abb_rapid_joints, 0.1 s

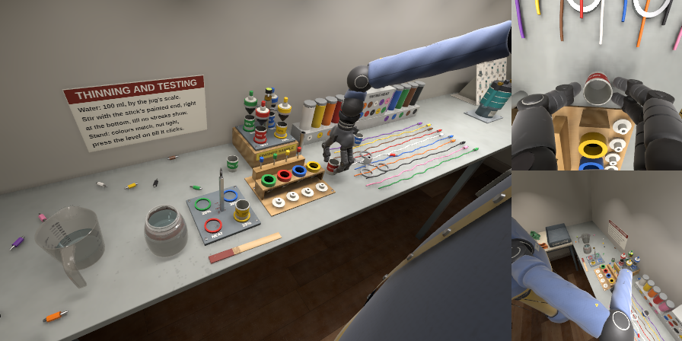R joints 92 67 -119 105 -63 -7 -46, 634 -521 51, 1 0 -100, -99 13 -1, 54, tips 0 -39 177, 15 38 178, -15 38 178. Torso joints 832. Base. Camera 154 286 695, 60 -49 -63, -58 -81 7
MoveAbsJ [92.0,66.8,-119.3,105.4,-63.1,-7.0,-45.6], vmax, fine, tool0;
g_MoveTo 54.5;
Set_thumb [0.0,-39.2,176.9];
Set_index [15.2,37.8,178.4];
Set_middle [-15.2,37.8,178.4];
Set_torso [831.5];
Set_base [0.0,0.0,0.0];

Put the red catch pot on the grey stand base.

g_MoveTo 46.9;
Set_thumb [0.0,-33.2,176.9];
Set_index [15.2,31.8,178.4];
Set_middle [-15.2,31.8,178.4];
